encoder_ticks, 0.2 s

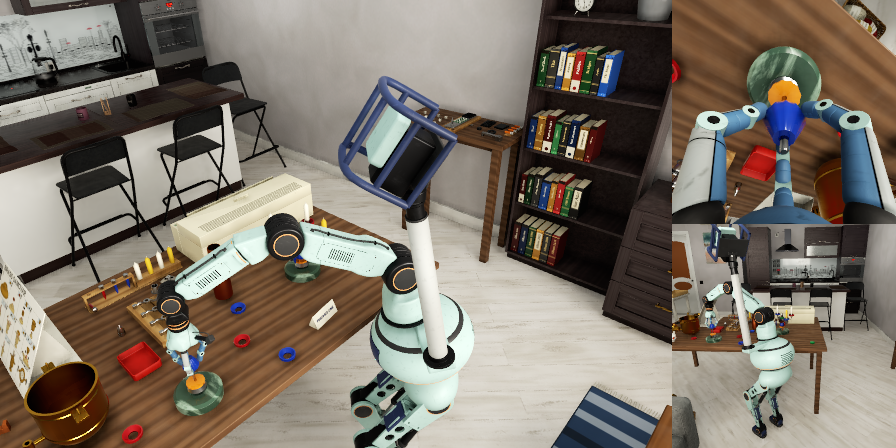R joints -10 46 62 -2 62 -30, 610 114 142, 0 0 -100, 76 66 0, 43, tips 0 -30 146, 27 15 146, -25 13 146. Torso joints 236. Base. Camera 191 1180 1230, -3 -85 -52, -100 7 -6
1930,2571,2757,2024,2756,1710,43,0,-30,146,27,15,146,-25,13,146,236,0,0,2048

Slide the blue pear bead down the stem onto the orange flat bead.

1930,2594,2772,2024,2716,1711,28,-1,-16,141,16,7,141,-13,2,140,236,0,0,2048
